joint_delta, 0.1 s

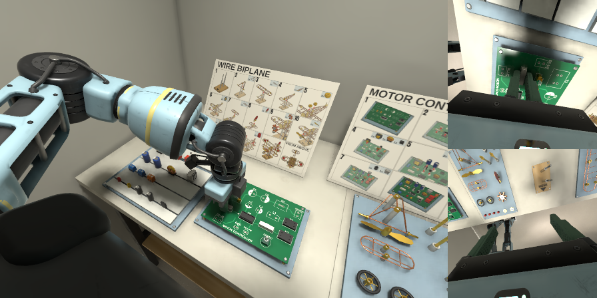R joints 11 128 28 104 128 -91 28, 413 -384 324, 0 0 -100, 0 -100 0, 110. L joints 123 44 -114 116 -92 71 -19, 438 199 27, 0 0 -100, 100 1 0, 13. Torso joints 430. Base. Head 31 41. Camera 173 44 490, 64 39 -66, 52 -85 0

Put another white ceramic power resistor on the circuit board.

L499500500500499499501511
